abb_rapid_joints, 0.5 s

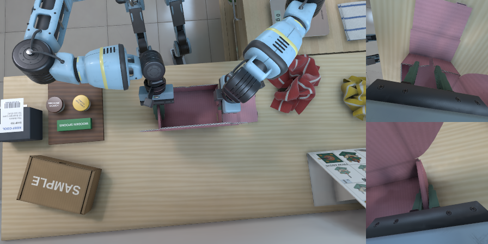R joints 129 24 -101 111 -122 84 -81, 558 -75 28, 61 -8 -79, -13 -99 0, 9. L joints 138 30 -103 85 -70 86 -45, 557 144 76, -4 -8 -100, 99 -14 -3, 40. Torso joints 365. Base. Camera 694 -33 860, -12 4 -99, 21 98 2
T_ROB_R: MoveAbsJ [129.4,23.7,-101.1,111.1,-122.2,84.2,-81.1], vmax, fine, tool0;
T_ROB_R: g_MoveTo 9.4;
T_ROB_L: MoveAbsJ [138.1,29.5,-102.6,84.9,-69.6,85.8,-44.9], vmax, fine, tool0;
T_ROB_L: g_MoveTo 39.9;
Set_torso [364.7];
Set_base [0.0,0.0,0.0];

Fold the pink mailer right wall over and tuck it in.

T_ROB_R: MoveAbsJ [128.0,20.6,-103.7,108.3,-123.8,86.4,-79.5], vmax, fine, tool0;
T_ROB_R: g_MoveTo 24.3;
T_ROB_L: MoveAbsJ [137.0,29.5,-103.5,85.1,-70.8,84.5,-45.1], vmax, fine, tool0;
T_ROB_L: g_MoveTo 40.1;
Set_torso [363.3];
